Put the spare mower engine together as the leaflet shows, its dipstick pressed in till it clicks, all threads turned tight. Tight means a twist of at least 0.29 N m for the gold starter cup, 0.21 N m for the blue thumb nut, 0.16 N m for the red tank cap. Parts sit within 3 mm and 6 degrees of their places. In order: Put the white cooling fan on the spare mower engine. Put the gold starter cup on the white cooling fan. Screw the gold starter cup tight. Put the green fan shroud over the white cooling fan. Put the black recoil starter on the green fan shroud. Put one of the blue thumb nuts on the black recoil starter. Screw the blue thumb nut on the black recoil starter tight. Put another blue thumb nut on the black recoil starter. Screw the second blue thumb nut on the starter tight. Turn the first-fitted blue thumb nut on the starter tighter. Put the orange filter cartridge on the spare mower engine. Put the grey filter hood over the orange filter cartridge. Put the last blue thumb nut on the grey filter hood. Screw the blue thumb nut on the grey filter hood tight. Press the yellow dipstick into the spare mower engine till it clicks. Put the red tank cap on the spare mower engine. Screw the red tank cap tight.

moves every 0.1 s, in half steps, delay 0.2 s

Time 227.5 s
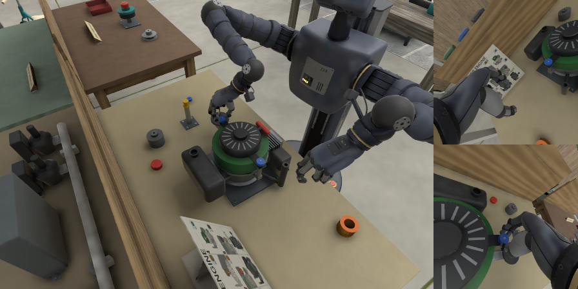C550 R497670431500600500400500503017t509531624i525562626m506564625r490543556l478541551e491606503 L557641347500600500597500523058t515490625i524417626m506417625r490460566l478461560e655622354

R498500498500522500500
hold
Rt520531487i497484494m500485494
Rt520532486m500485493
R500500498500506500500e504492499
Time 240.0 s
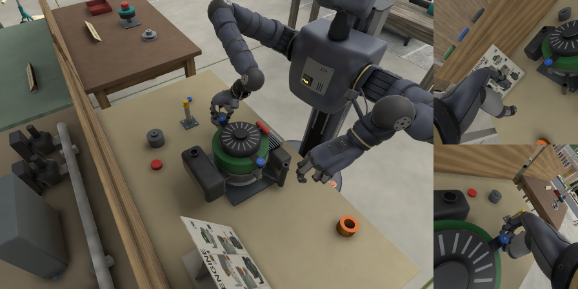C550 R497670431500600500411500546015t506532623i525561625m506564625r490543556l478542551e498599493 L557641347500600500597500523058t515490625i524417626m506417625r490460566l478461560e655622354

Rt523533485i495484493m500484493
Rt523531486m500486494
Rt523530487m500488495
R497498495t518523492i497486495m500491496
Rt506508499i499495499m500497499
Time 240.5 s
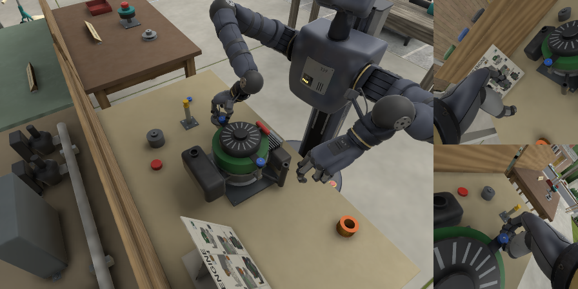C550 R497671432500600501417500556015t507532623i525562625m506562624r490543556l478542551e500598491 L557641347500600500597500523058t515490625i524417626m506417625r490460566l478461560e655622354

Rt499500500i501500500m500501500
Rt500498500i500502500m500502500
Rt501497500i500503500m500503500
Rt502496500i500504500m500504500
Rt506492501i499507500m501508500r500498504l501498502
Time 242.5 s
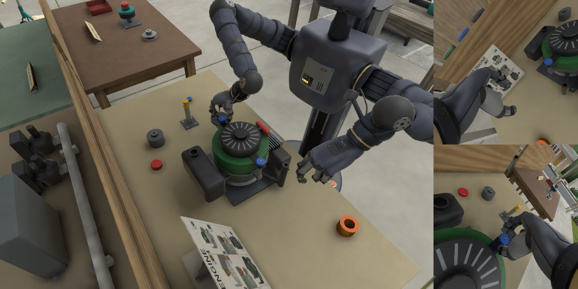C550 R496670431500600500418500557033t514523624i524571626m506571625r490541566l478539559e500598491 L557641347500600500597500523058t515490625i524417626m506417625r490460566l478461560e655622354

R502454502e521468509 L547498507500476500500
R502458502500496500500t501496500i500505500m500505500e529458511 L555498509500470500500
R502474500500472500500e513472522 L560498507500468500500
R500492500500444500500e493488541 L560500507500468500500
R498500502500422500500e480500562 L557500509500470498500
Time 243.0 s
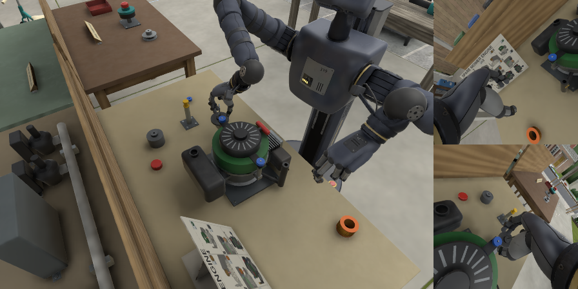C550 R497660431500600500415500553037t515521624i524573626m506573625r490540566l478539559e504592493 L568641349499600500590501543058t515490625i524417626m506417625r490460566l478461560e662625356

R498500502500408500500t500499500 L557498511500470498500
R500500502500402500500e468518588 L557498509500468500500
R502500500500402500500 L555500509500468500500
R502500500500402500500 L548500505500474498500
R500500500500400498500e472550591 L534500503500482498500
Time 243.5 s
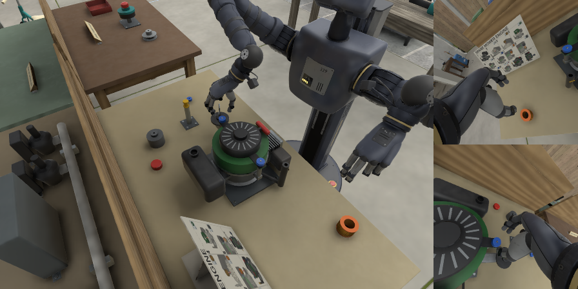C550 R496660431500600501403500475042t515518624i524576626m506576625r490540566l478539559e498593510 L584641351499600500573501568058t515490625i524417626m506417625r490460566l478461560e673630360

R498500502498404498500 L518500503500490498500
R498500502498410500500 L510500502500496498500
R498500500500418500500 L504500501
R498500498500430500500e486538522
R506492485498450500500
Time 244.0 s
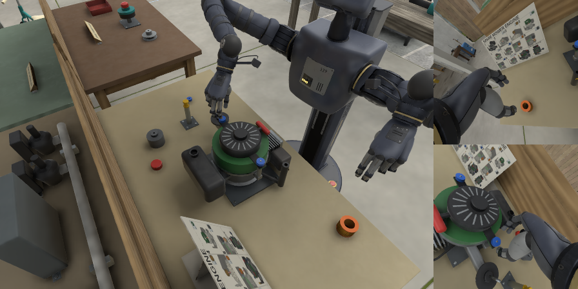C550 R497660431499600500460500408042t515518624i524576626m506576625r490540566l478539559e490607532 L591641352500600500564500577058t515490625i524417626m506417625r490460566l478461560e676633362

R517482470498468500500
R528474454500470500500
R536468441502466500500e498488437
R539472435500466498500e499490427
R539476435500464498500e500498425
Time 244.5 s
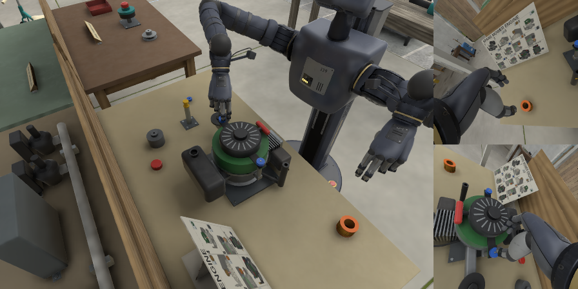C550 R501655423499600500502500400042t515518624i524576626m506576625r490540566l478539559e487611528 L591641352500600500564500577058t515490625i524417626m506417625r490460566l478461560e677633362

R539486433500464500500e501506419
R541496430500464500500e505512416
R541500430500464500500e509516414
R541500430498464500500e514518413
R541500430498464500500e520518412
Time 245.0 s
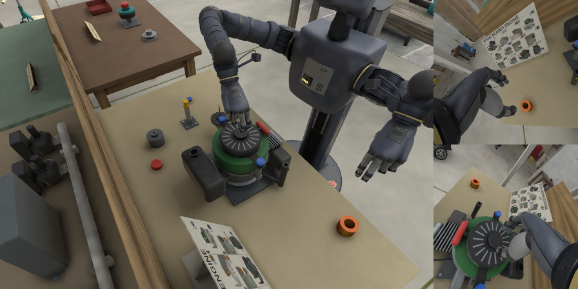C550 R513651405500600501536501407042t515518624i524576626m506576625r490540566l478539559e488611506 L591641352500600500564500577058t515490625i524417626m506417625r490460566l478461560e676633362

R541500432500466500500
R539502433500466500500
R537506435500468500500
R528518454498476500500
R516530476498488502500
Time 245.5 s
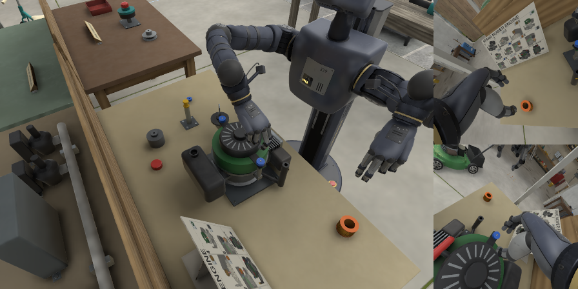C550 R524652385500600501565500424042t515518624i524576626m506576625r490540566l478539559e495617481 L591641352500600500564500577058t515490625i524417626m506417625r490460566l478461560e676633362

R503526492498496502500
R500516500
R500508502500500500500e500496502
hold
hold
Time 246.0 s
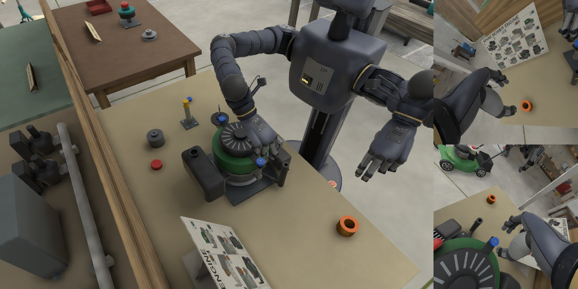C550 R527657380500600500571500430042t515518624i524576626m506576625r490540566l478539559e499622472 L591641352500600500564500577058t515490625i524417626m506417625r490460566l478461560e676633362

R500500500
R498502500
R500516500
R500534500t500502500i500497500m500498500
R500540500t500507499i499496499m500497499r500500499
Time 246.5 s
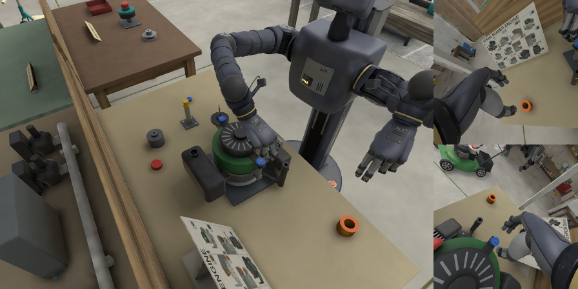C550 R527658380500600500571500430042t515518624i524576626m506576625r490540566l478539559e499621473 L591641352500600500564500577058t515490625i524417626m506417625r490460566l478461560e676633362

R500536500t500501500i500498500m500499500r500499500 L500500500500498500500
R500530500t500509499i499495499m500496499r500500499
R500526502t500498501i500500501m500500501r500500501
R500520502i500501500
R500512500t500496501m500501501
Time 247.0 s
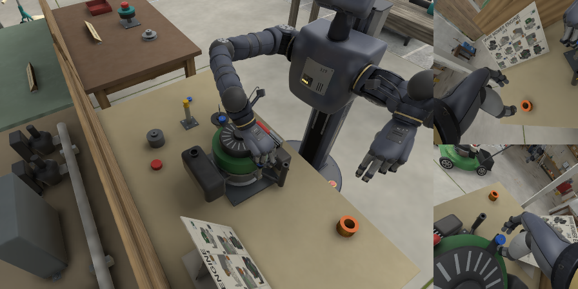C550 R527668380500600500571500430032t515524624i524571625m506572624r490540566l478539559e498626473 L591641352500600500563500577058t515490625i524417626m506417625r490460566l478461560e676633362

hold
R500500500
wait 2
R500498500500484500500t500504500i500499500m500498500r500500499
R500496500500464500500t501511498i500495500m500495499r500500498l501500499e517512472
R500498500500442498500t500506499i500498500m500497499r500500499l501500500
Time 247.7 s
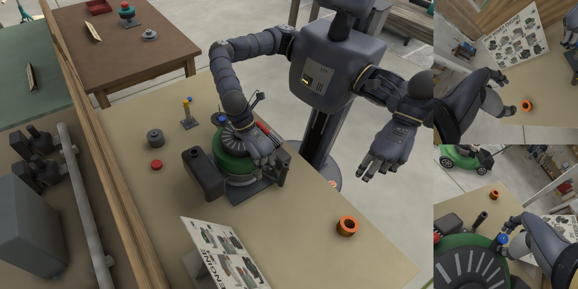C550 R527670380500600500571500430037t515521625i524573625m506573626r490540567l478539559e497628473 L591641352500600500563500577058t515490625i524417626m506417625r490460566l478461560e676633362

R500500500502422500500t499500500m500499500 L500500500
R502502498502426500500t499496501i500495500m500496501r500500501
R502502498500446500500i500492500m500491501
R502502502500468500500t500503500i500499500m500499500
Rt501514497i499496499m500496498r500500498l500500499
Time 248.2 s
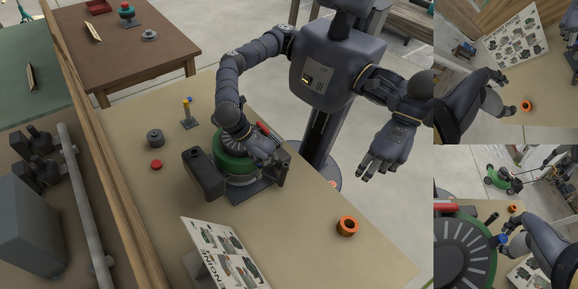C550 R527670380500600500598500478029t515526624i524570625m506569625r490540566l479539559e509632458 L591641352500600500563500577058t515490625i524417626m506417625r490460566l478461560e677632362

R498500502t502522494i499493497m500494496r500500497l500500497
R498500500500502500500t502521493i499491497
Rt502514496i499493498m500494497r500500497
Rt502515496i499492498m499493497r500500497l501501498
R502498500500502500500l501501498
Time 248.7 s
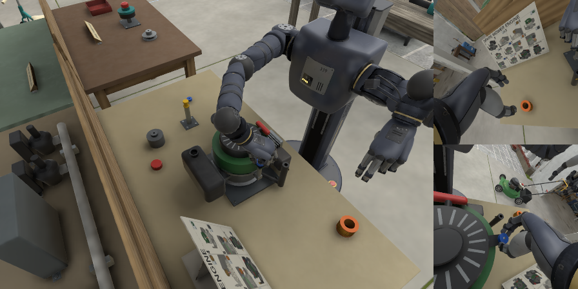C550 R527670380500600500600500492020t515531624i524565625m507565625r490540564l479539557e515632454 L591641352500600500563500577058t515490625i524417626m506417625r490460566l478461560e676632362

Rr500500497l500501498
R500498500500502500500
Rm500494498r500500497l500500498
hold
R502500500500502500500r500501498l500501498
